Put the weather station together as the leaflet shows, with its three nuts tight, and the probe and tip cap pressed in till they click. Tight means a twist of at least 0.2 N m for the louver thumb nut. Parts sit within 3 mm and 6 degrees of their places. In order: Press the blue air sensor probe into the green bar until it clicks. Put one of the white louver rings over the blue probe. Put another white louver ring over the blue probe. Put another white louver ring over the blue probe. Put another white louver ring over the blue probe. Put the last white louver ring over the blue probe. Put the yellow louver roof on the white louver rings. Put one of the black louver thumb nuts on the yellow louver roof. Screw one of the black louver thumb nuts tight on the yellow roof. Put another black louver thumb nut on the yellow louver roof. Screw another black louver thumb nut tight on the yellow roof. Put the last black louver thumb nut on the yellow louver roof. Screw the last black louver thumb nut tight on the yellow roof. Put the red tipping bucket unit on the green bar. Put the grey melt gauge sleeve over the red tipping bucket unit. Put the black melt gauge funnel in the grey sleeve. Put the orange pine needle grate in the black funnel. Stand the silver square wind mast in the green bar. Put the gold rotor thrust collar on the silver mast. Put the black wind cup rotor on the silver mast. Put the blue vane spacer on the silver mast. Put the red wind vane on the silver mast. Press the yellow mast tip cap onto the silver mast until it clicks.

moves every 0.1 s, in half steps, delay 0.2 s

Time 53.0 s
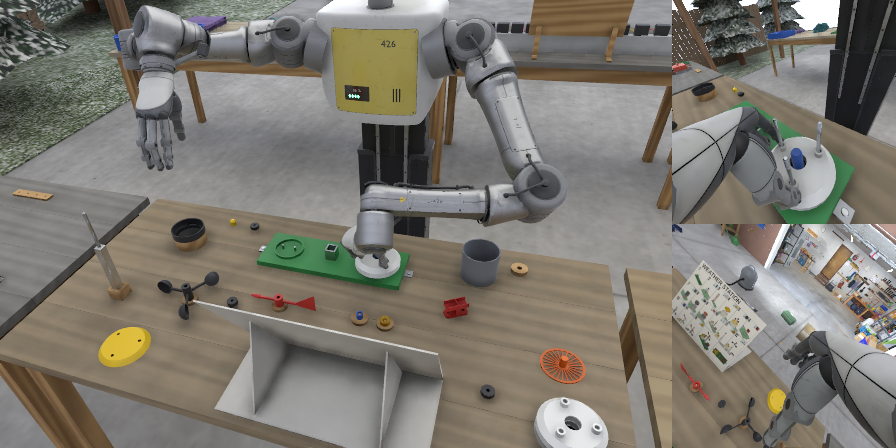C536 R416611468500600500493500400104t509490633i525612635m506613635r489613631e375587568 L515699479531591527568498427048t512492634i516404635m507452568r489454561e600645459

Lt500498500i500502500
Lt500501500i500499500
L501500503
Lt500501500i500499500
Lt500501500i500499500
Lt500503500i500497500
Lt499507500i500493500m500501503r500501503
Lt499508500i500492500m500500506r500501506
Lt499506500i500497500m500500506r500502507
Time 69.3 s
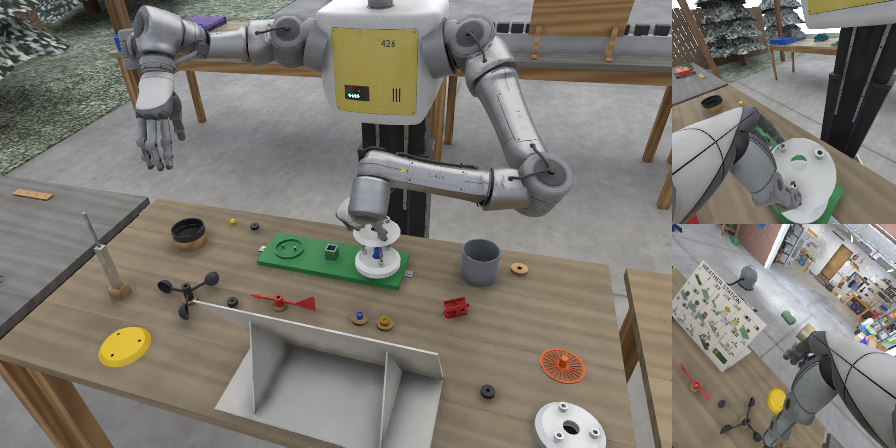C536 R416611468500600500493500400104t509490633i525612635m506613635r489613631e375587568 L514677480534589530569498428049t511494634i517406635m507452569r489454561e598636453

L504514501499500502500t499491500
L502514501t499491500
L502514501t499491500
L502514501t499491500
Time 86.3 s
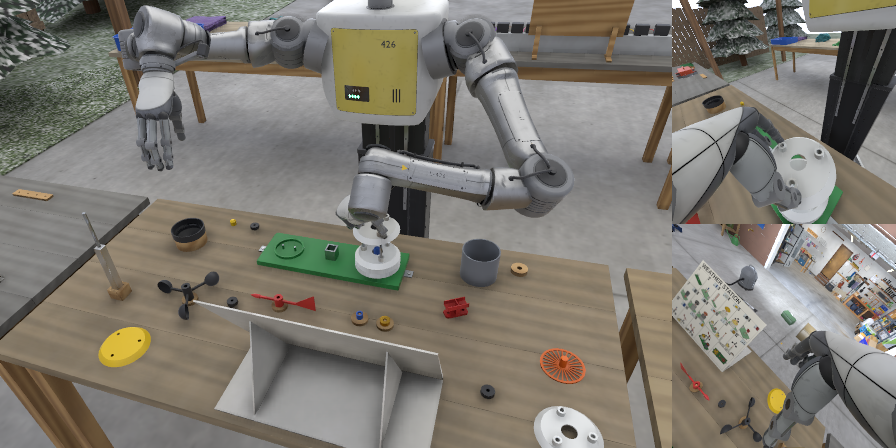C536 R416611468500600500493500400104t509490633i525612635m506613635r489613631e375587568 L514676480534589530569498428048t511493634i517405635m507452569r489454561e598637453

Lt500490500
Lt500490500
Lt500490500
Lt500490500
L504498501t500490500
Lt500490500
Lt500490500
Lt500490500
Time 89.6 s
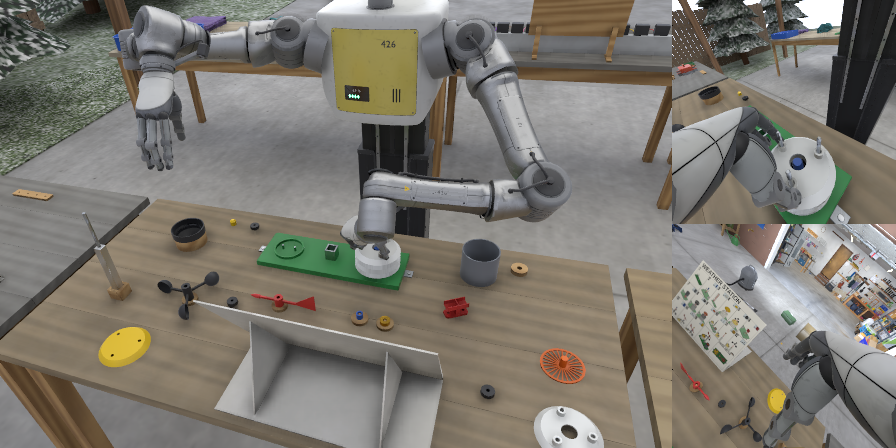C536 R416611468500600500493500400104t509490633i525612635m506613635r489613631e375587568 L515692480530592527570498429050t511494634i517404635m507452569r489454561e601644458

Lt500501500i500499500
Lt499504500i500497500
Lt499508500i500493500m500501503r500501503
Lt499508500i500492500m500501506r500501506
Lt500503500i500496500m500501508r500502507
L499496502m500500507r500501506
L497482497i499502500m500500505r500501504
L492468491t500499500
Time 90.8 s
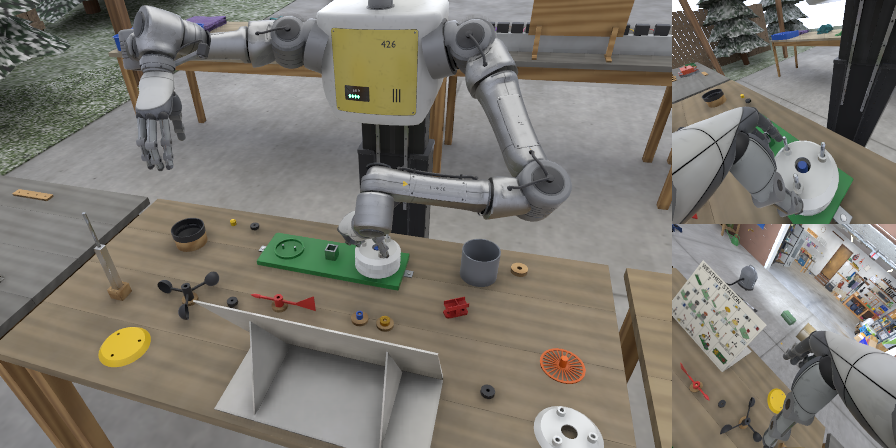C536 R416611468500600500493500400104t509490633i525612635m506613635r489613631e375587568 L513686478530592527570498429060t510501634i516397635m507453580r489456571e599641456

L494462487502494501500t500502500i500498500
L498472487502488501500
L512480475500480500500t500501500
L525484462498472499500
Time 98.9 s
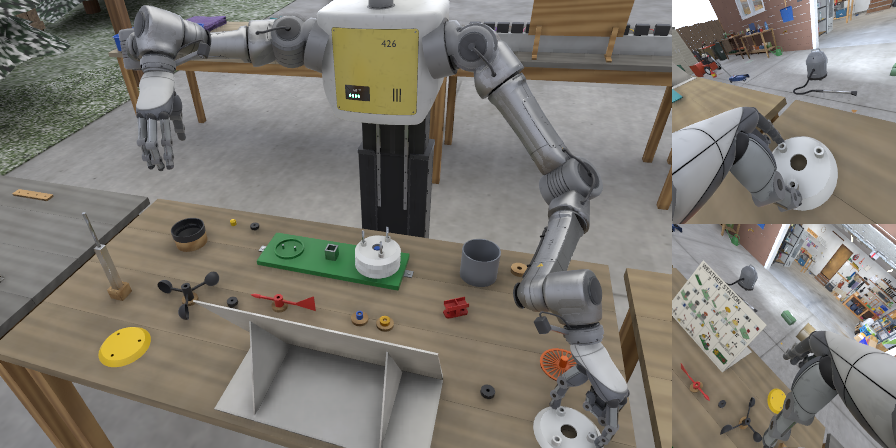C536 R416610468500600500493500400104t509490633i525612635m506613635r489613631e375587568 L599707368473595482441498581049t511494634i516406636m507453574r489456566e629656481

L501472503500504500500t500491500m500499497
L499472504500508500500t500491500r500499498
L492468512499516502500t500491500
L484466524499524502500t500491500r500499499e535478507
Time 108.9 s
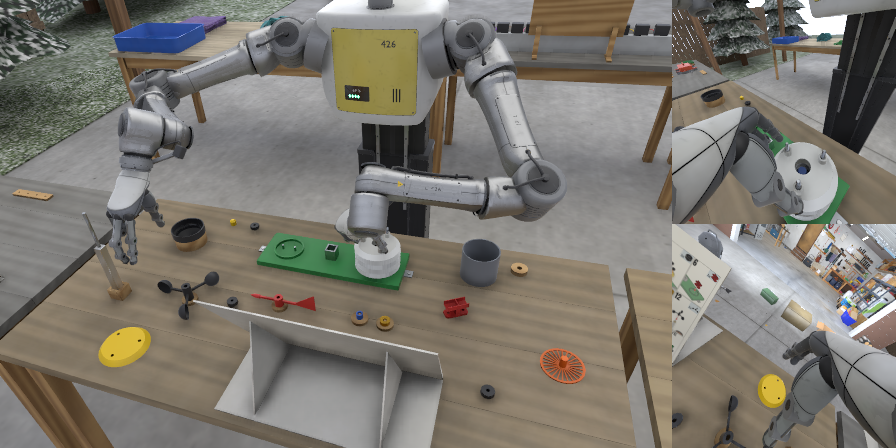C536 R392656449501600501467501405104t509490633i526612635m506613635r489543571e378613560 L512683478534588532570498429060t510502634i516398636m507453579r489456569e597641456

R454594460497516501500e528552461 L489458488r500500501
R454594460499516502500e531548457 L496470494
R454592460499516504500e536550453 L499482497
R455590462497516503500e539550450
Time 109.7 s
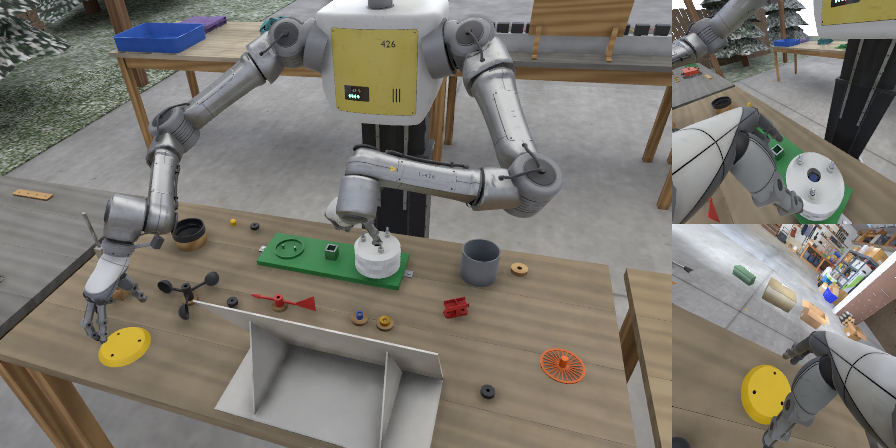C536 R372695432501600501447502415104t509490633i526612635m506613635r489543571e390634544 L508672474535588532570498429059t510501634i516398636m507453580r489457571e592634451

R492516493
hold
hold
R504496501
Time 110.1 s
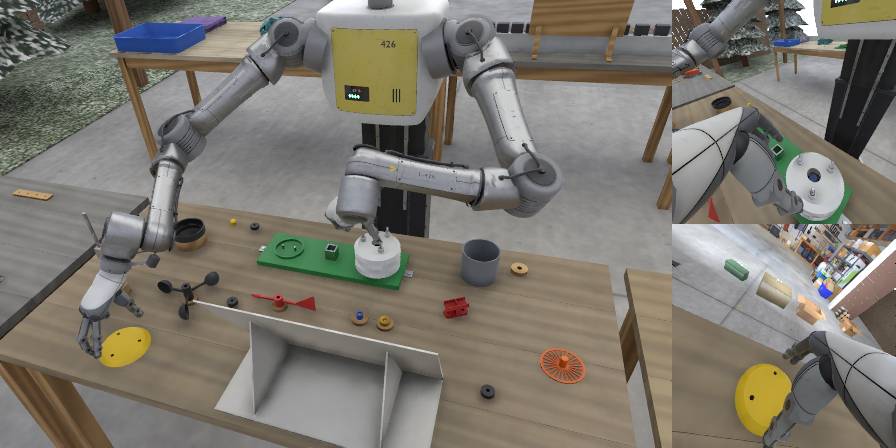C536 R369702430500600501444501417104t509490633i526612635m506613635r489543571e395637538 L508672474535588532570498429059t510501634i516398636m507453580r489457571e592634451

hold
R502504501
R502516501498500499500
R502524501
R504524501
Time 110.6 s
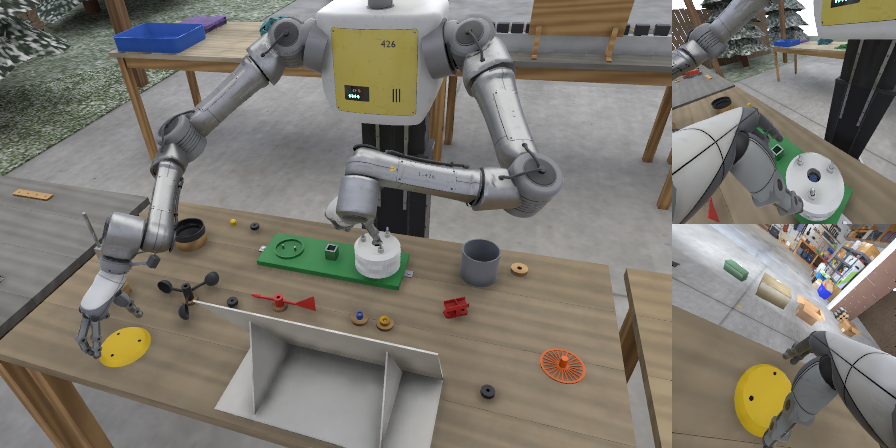C536 R369702429500600500444500417104t509490633i526612635m506613635r489543571e395638538 L508672474535588532570498429059t510501634i516398636m507453580r489457571e592634451

R504520501
R501516503499500502500
R501508503
hold
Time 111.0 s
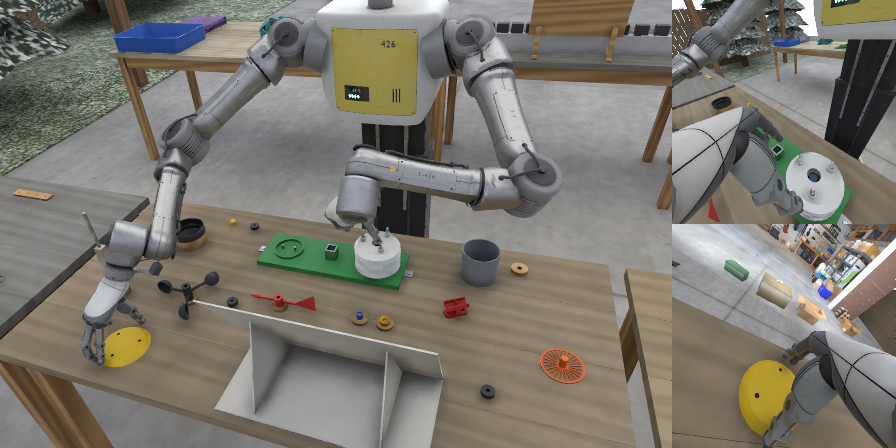C536 R369708429500600500444500417104t509490633i526612635m506613635r489543571e397640538 L508672474535588532570498429059t510501634i516398636m507453580r489457571e592634451

hold
Rt501504501i500498501m500498500
Rt501507501i500494501m500495500
Ri500495500m500495500
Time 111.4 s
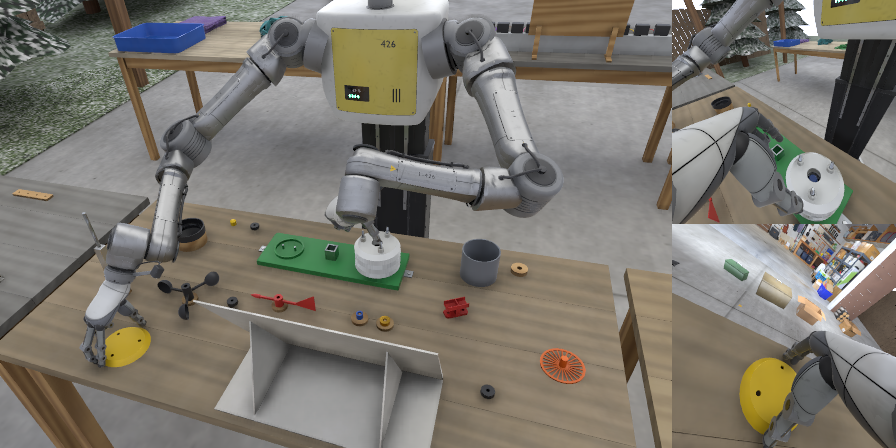C536 R369709429500600500444499417104t509490633i526612635m506613635r489543571e397641538 L508672474535588532570498429059t510501634i516398636m507453580r489457571e592634451

Rt501504500i500499499m500495500
Rt500499500i500507498m500495500
Rm500495500
Rm500495500
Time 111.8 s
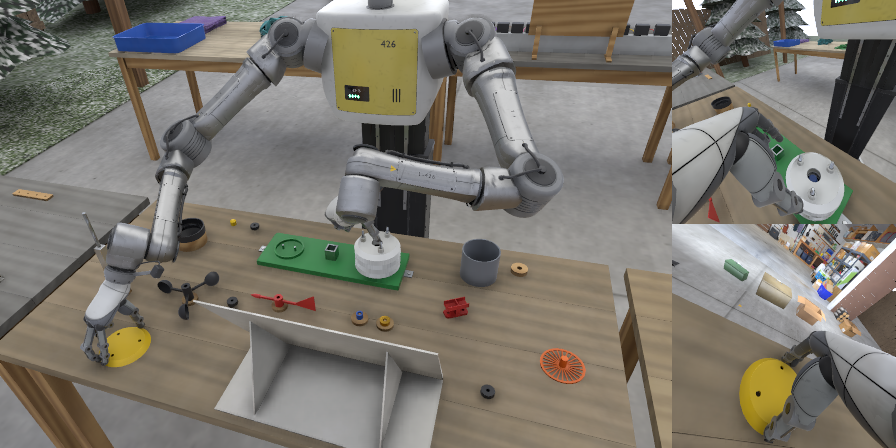C536 R369709429500600499444499417094t510495634i526605637m506606635r489543571e397641538 L508672474535588532570498429059t510501634i516398636m507453580r489457571e592634451

Rt500502500i500502499m500499500
R504498501t500508501i500498500m500499500r500500498
Rt500508501r500500497
Rt500507501i500501500m500497500r500500497
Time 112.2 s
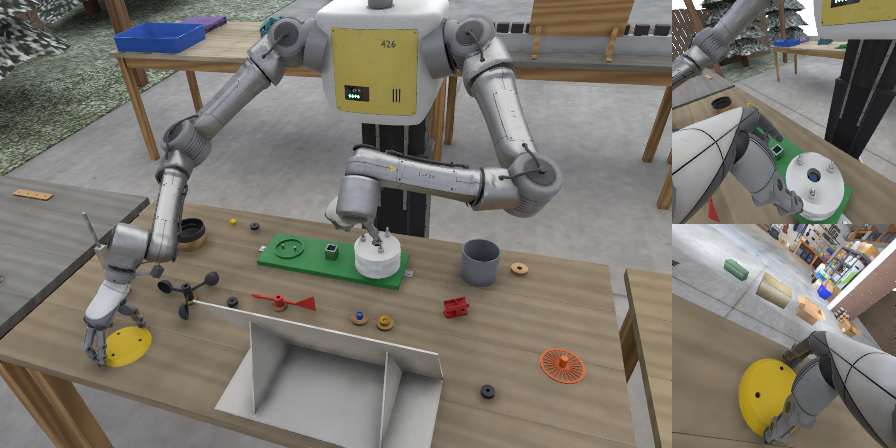C536 R369709429500600500444499417096t509494634i525610636m506603635r489543571e397641537 L508672474535588532570498429059t510501634i516398636m507453580r489457571e592634451

Rt500505501m500496500r500500497
Rt500505501r500500497
Rt500504501r500500497
Rt499505501r500501498
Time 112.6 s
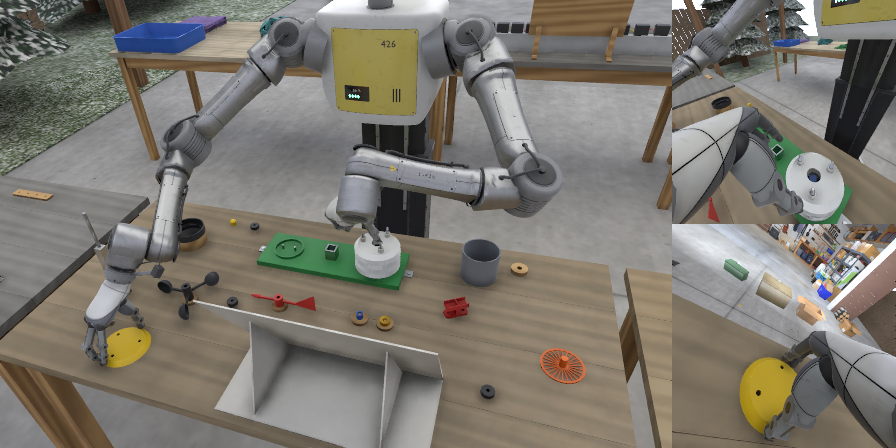C536 R369709429500600500444499417093t510497634i525608636m506604635r489543567e397641537 L508672474535588532570498429059t510501634i516398636m507453580r489457571e592634451

R503498505t499505501r500501498
R506498519t499505501r500501499
R511498537t499504500r500501499
R516500556500496500500t499503500m500495500
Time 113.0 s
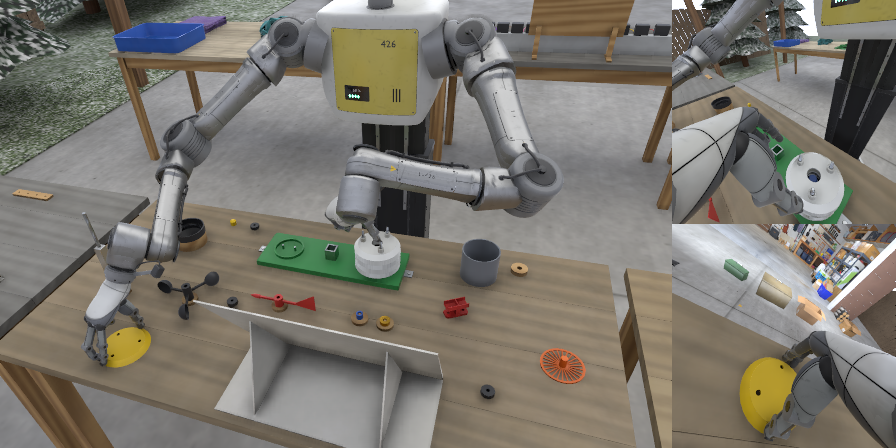C536 R369709430500600500444499417093t510497634i525608636m506604635r489544564e397641538 L508672474535588532570498429059t510501634i516398636m507453580r489457571e592634451

R514500568500490500500t499503500e471496564
R509500564500482500500t499503500
R504500554501474498500t499504501
R503500543501468498500t499504501
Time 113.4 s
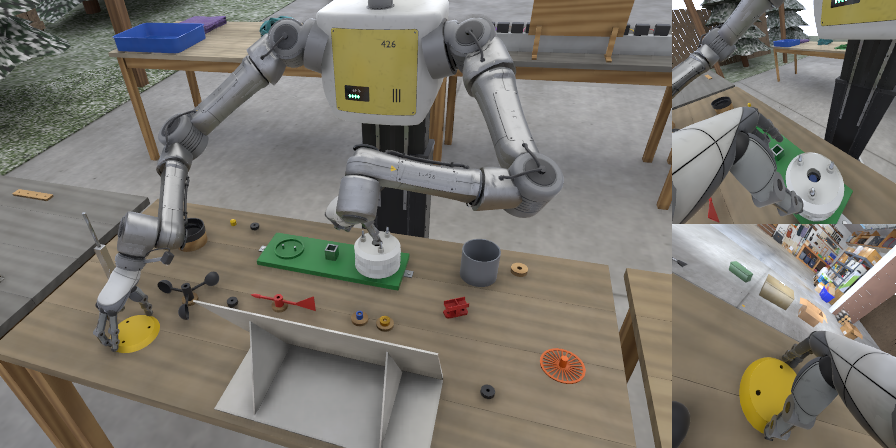C536 R371709441499600499448499415093t510497634i525608636m506604635r489545564e393642549 L508672474535588532570498429059t510501634i516398636m507453580r489457571e592634451

R501500536501464498500t499504500i500499500
R502500534501464498500t499504500
R501500536501466498500t499504500m501496501
R502498545501468498500t499505501i500503499
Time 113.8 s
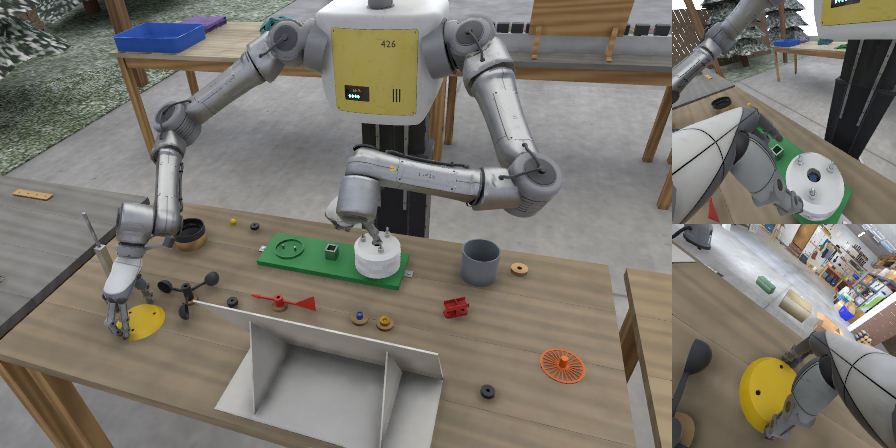C536 R372709449499600499469499405091t510497634i525606637m506603635r489545564e387636559 L508672474535588532570498429059t510501634i516398636m507453580r489457571e592634451

R505500556501472498500t499505501
R510500566t499505501
R516500573503502499500t498505500
R516500566502514501500t498504500
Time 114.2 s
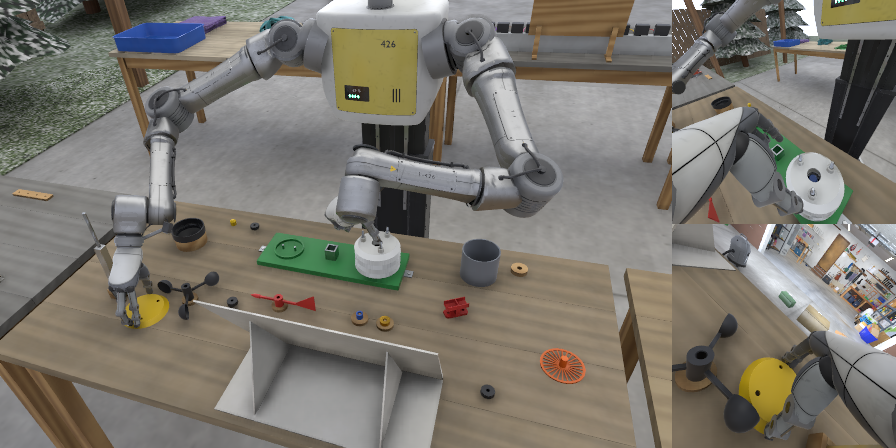C536 R372709459500600499490499401091t510497634i525605637m507603635r489545564e382629566 L508672474535588532570498429059t510501634i516398636m507453580r489457571e592634451

R514502555500522500500t498504500i501503499
R509502549501526498500t498504500m499496500
R504502552501526498500t498504500
R496500564502518501500t498504501
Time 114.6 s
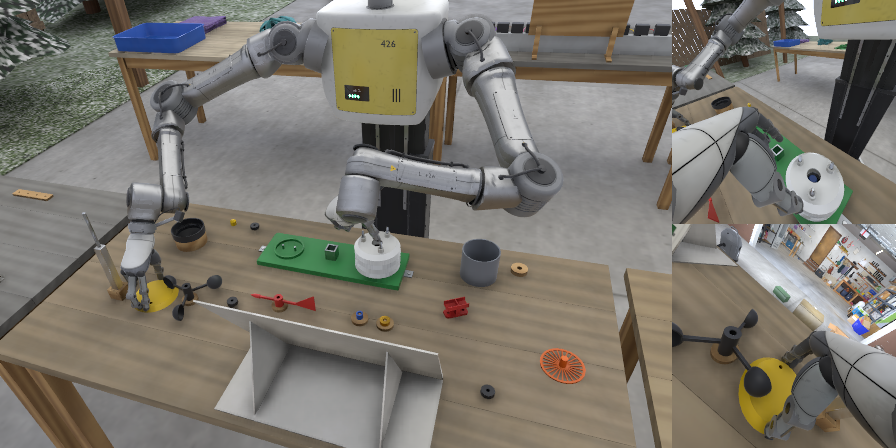C536 R375709471500600499479499402090t510498634i525605637m507603636r489545564e381629579 L508672474535588532570498429059t510501634i516398636m507453580r489457571e592634451

R492500571502506501500t498504501m500496500e496476551
R490502564500494500500t498505501
R488502551500486500500t498505500
R488502536503484499500t498505500
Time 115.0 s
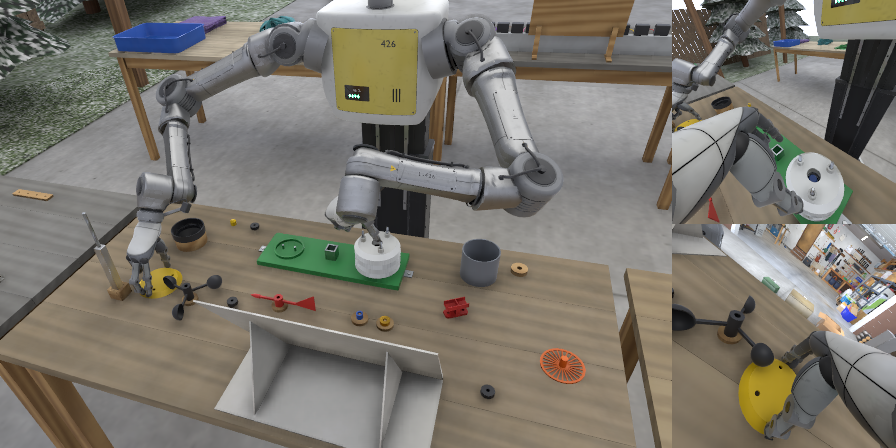C536 R373708484500600499470499405090t510498634i526605637m507603635r489545564e382629591 L508672474535588532570498429059t510501634i516398636m507453580r489457571e592634451

R492502525503484499500t498504500i500503499
R494500519500486500500t498504500
R494500519500488500500t498504500
R496500513500492500500t498504500
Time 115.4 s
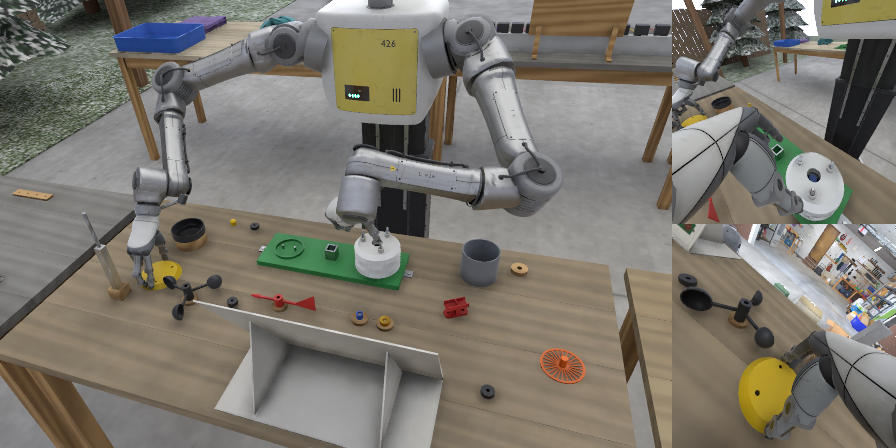C536 R371709490500600499481499402090t510498634i526605637m507603635r489545564e380621595 L508672474535588532570498429059t510501634i516398636m507453580r489457571e592634451

Rt498505500
Rt498505501m500496500
R501500503t498505501
Rt498505501
Rt498505500e506520502
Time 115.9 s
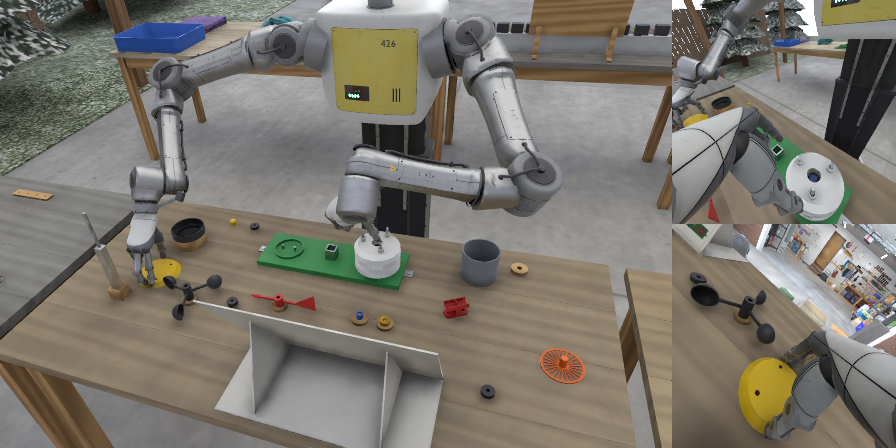C536 R370709492500600499486499401090t510498634i525605637m507603635r489545564e379618596 L508672474535588532570498429059t510501634i516398636m507453580r489457571e592634451

Rt498505500e517546514
Rt498505500e524564518
Rt498505500e530572518
Rt498505500e536578514
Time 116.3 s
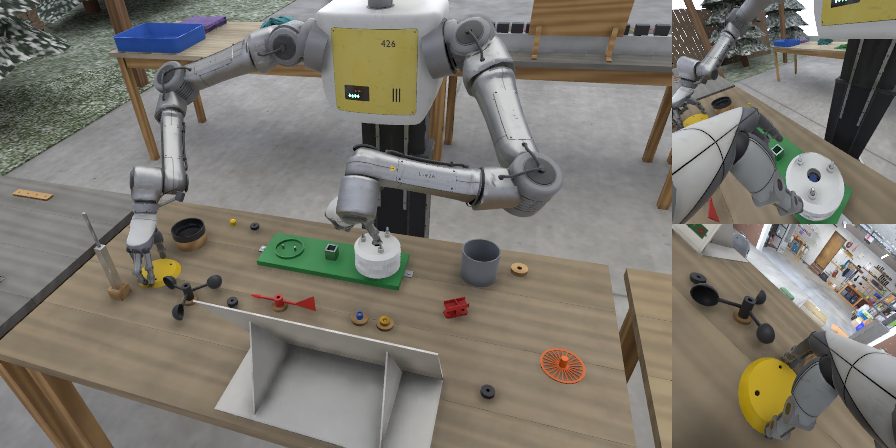C536 R370708492500600499486499401089t510498634i525605637m507602635r489545564e381621597 L508672474535588532570498429059t510501634i516398636m507453580r489457571e592634451

Rt498505500e543584510
Rt498505501i500502499m500495500e549590503
R504502501502500501500t498505501i500501499e556592497
Rt498505500e561594488
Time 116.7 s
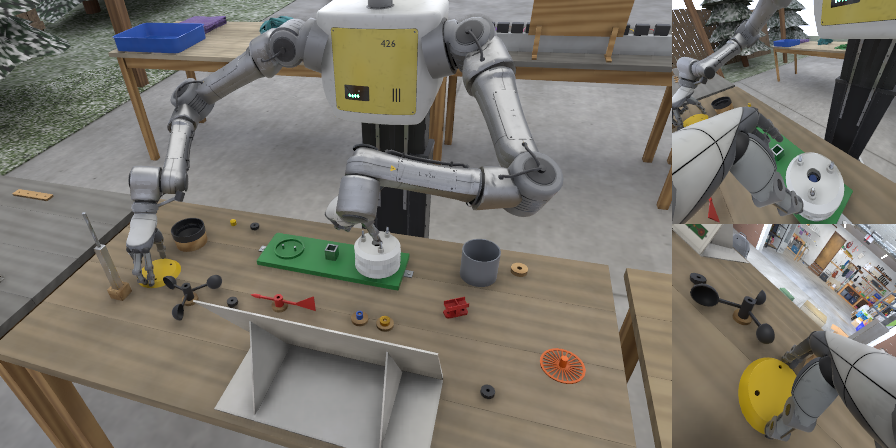C536 R370708492500600498486498401089t510499633i525605637m507602635r489545564e388636602 L508672474535588532570498429059t510501634i516398636m507453580r489457571e592634451

R503502503t498506501i501503499e566592479
Rt498506501e549564480
Rt498506501
Rt498506500
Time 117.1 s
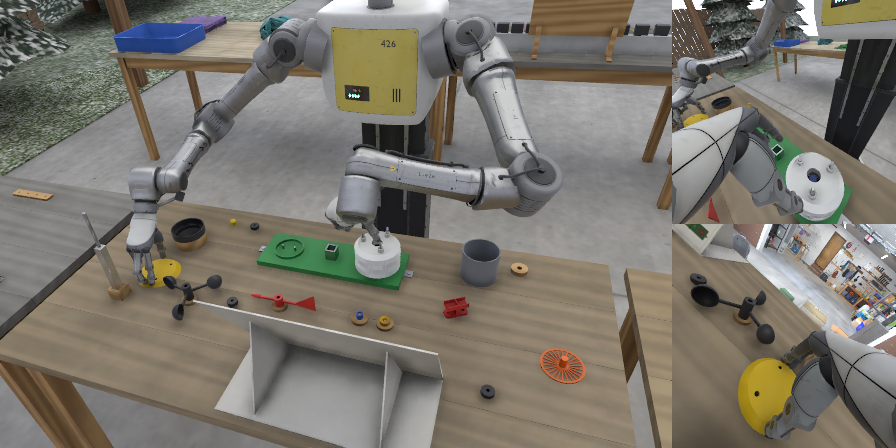C536 R370708492500600498486498401088t510498634i525604637m507601635r489545564e400655601 L508672474535588532570498429059t510501634i516398636m507453580r489457571e592634451

Rt497505500
Rt497505500
R500504506t497505501
R489506520503494499500t497505501
R478508537503490499500t497505501m500497501
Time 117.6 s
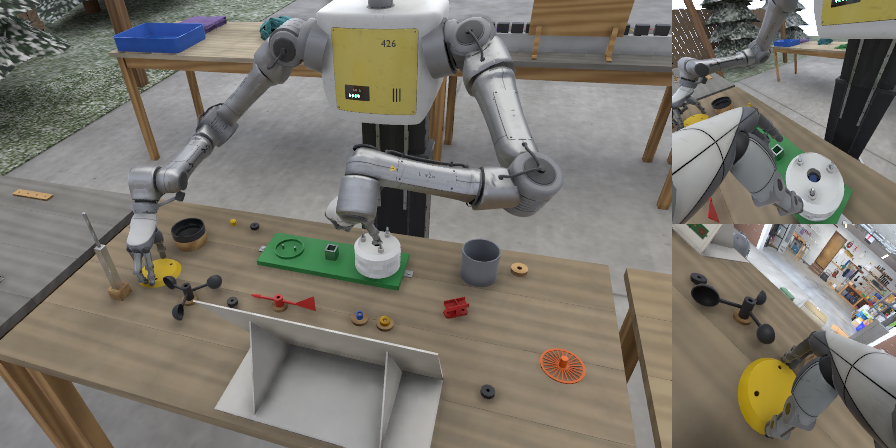C536 R370708492500600499486499401087t510499634i526604637m507601635r489545564e403658600 L508672474535588532570498429059t510501634i516398636m507453580r489457571e592634451

R467510550503490499500t497505500
R460510559t497505500
R454508563t497504500
R456508566t497504500
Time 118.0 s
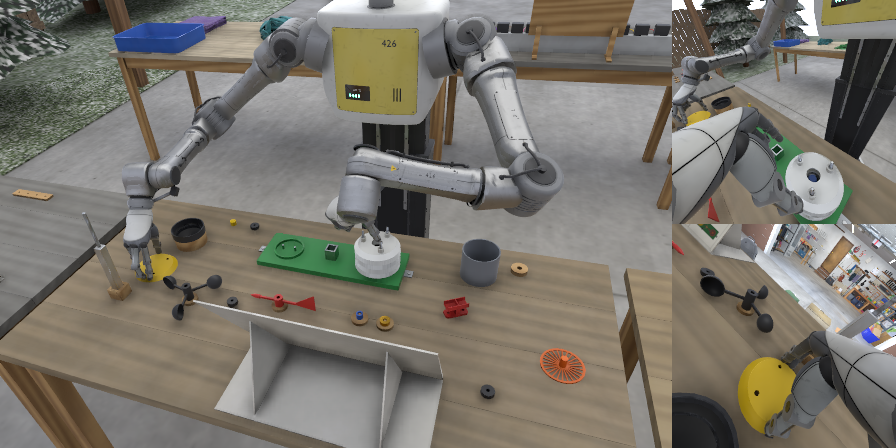C536 R365708499500600499492499400088t510499634i526604637m507602635r489545564e400654604 L508672474534588532570498429059t510501634i516398636m507453580r489457571e592634451

R463508570t497504500
R472508575t497504500
R481508578t497504500e509484545
R489508579t497504500
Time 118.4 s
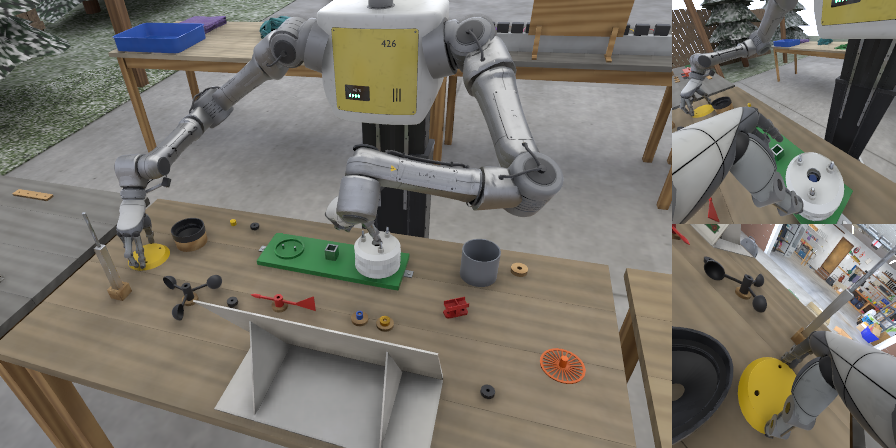C536 R357708512500600499492499400088t510499634i526605637m507602635r489545564e398648612 L508672474535588532570498429059t510501634i516398636m507453580r489457571e592634451

R497508579t497504500
R504508579t497504500
R515508578t497504500
R524508575t497504500
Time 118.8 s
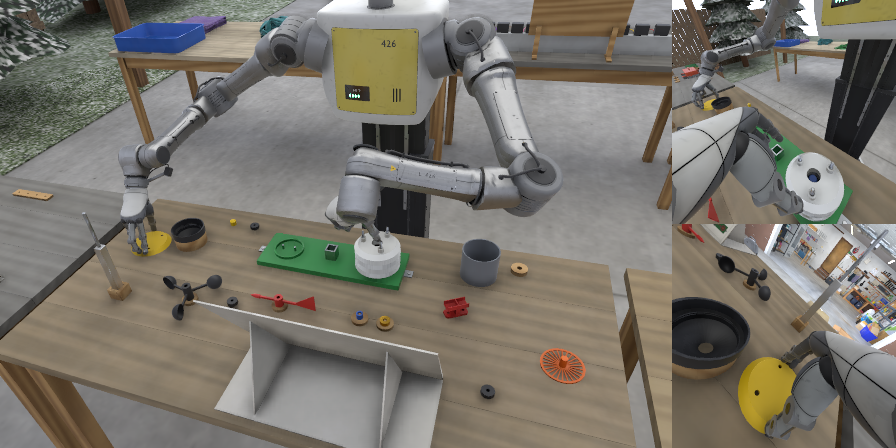C536 R354708527500600499492499400088t510499634i526605637m507603635r489545564e401643623 L508672474535588532570498429059t510501634i516398636m507453580r489457571e592634451

R535508572t497504500
R543508569t497504500
R549508562t497505500
R555508558t497505501
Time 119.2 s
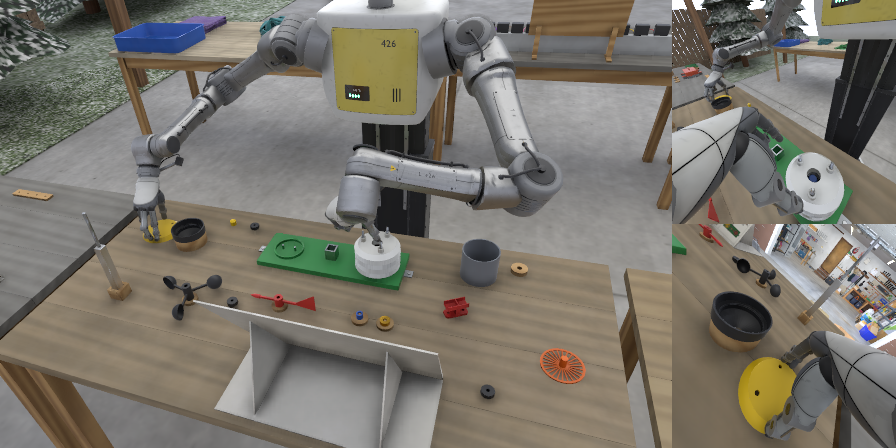C536 R359708542500600499492499400088t510499634i526605637m507603635r489545564e407639636 L508672474535588532570498429059t510501634i516398636m507453580r489457571e592634451

R560508555t497505501
R561508553t497505500
R558508548t497505500i500503499
R553508543t497505500
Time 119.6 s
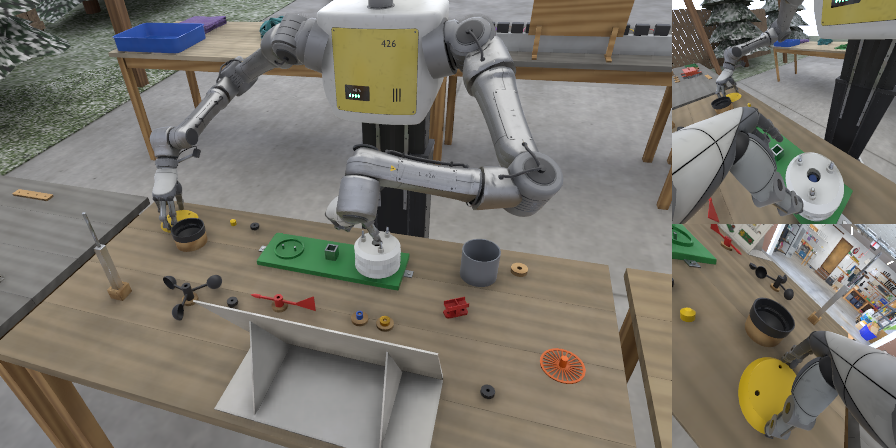C536 R370708553500600499492499400088t510499634i526605637m507603635r489545564e416636647 L508672474535588532570498429059t510501634i516398636m507453580r489457571e592634451

R547508536t497505500e539500528
R540508532t497504500
R535508528t497504500
R529508526t497505500
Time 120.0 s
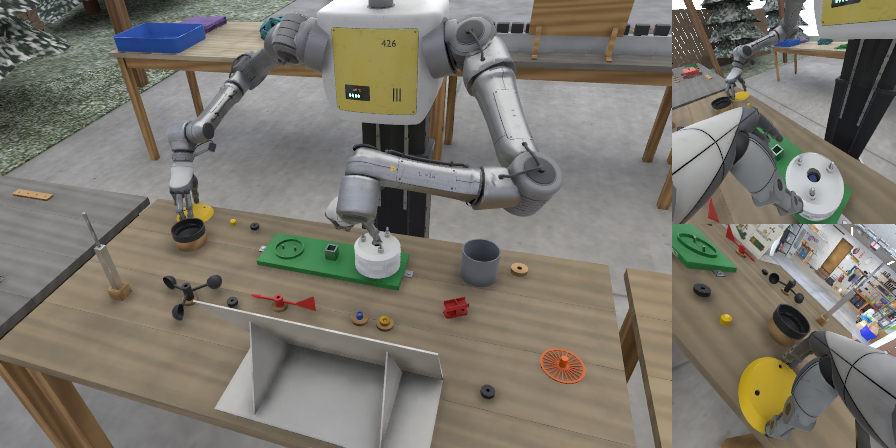C536 R380709560500600499492499400088t510499634i526605637m507603635r489545564e425634656 L508672474535588532570498429059t510501634i516398636m507453580r489457571e592634451

R520508521t497505500
R515508518t497505501
R514508515t497504501
R513506517t497504500
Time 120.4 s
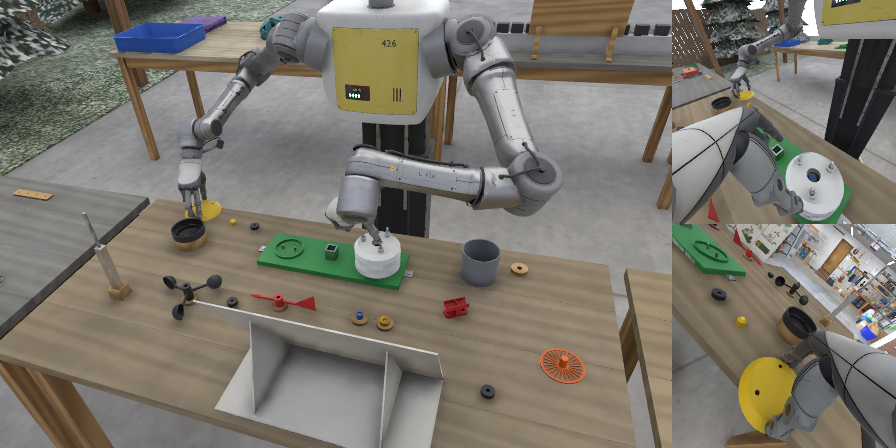C536 R385709564500600499492499400088t510499633i526605637m507603635r489545564e430633660 L508672474535588532570498429059t510501634i516398636m507453580r489457571e592634451

R513508517t497505500
R514508515t497504500
Rt497504500
Rt497504500
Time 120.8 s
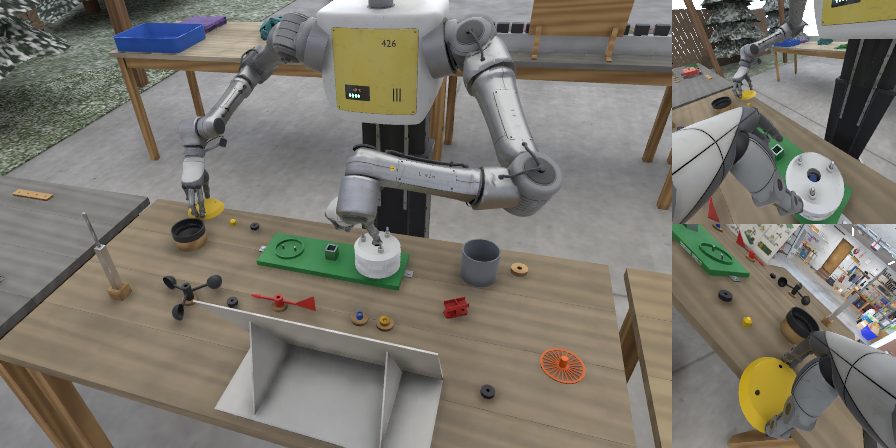C536 R387709567500600499492499400088t510499634i526605637m507603635r489545564e432632661 L508672474535588532570498429059t510501634i516398636m507453580r489457571e592634451

Rt497504500
Rt496505500
Rt498503500m500496500
Rt499501500i500501500m500499500 L502494501
Rt500499500m500501500 L502492501
R503506505
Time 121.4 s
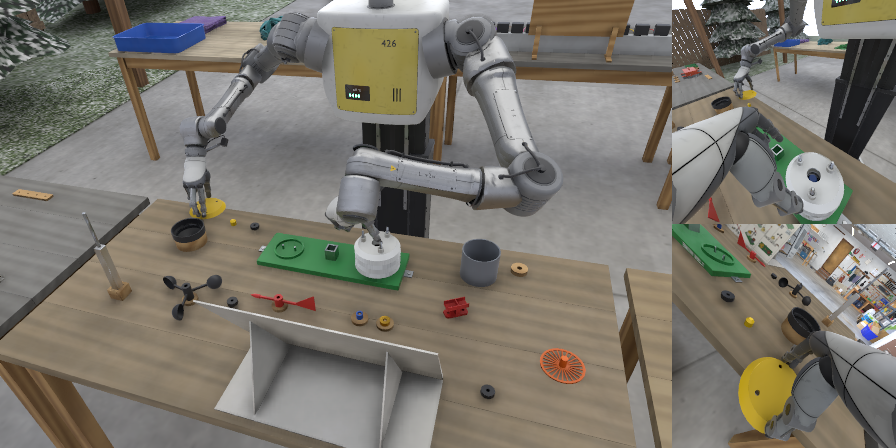C536 R387709567500600499492499400089t510499633i526605637m507603635r489545564e433631662 L508672474535588532570498429059t510501634i516398636m507453580r489457571e592634451

Rt500499500i500499500m500501500
Rt500499500 L503498503
Rt499497500m500503501
Rt499493500i499500500m500508501r500499503
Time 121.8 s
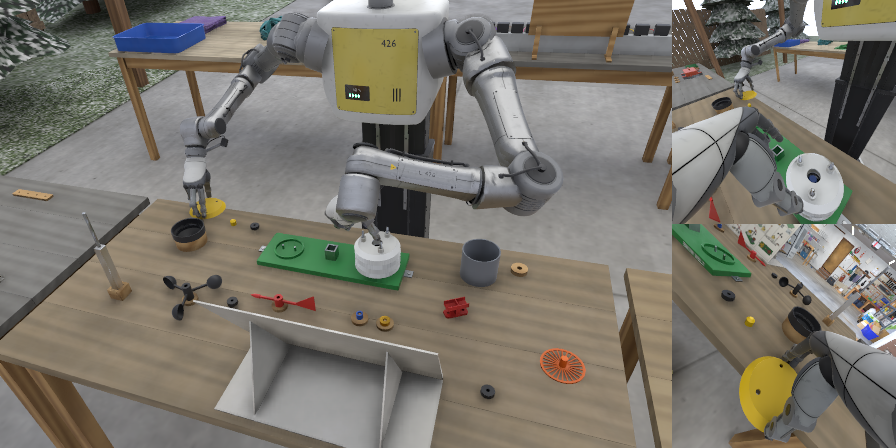C536 R387709567500600499492499400093t510497633i526607636m506605635r489545564e433632662 L508671474535588532570498429059t510501634i516398636m507453580r489457571e592634451

R501498503t499492499i500503499m501509500r500499505
R501480503t499496499i500504499m500505500r500499505
R502462501i500504499m500500499r500499504
R504446501t500501500m500498500
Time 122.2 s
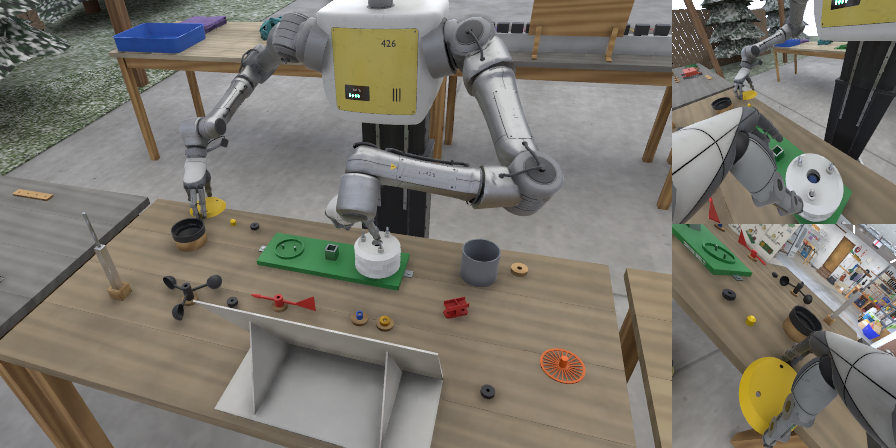C536 R388709568501600500492500400104t509490633i525608636m507613636r489544566e433632662 L508671475535588532570498429059t510501634i516398636m507453580r489457571e592634451

R502440501r500500502
R502452501r500500501
R504470501
R502484501
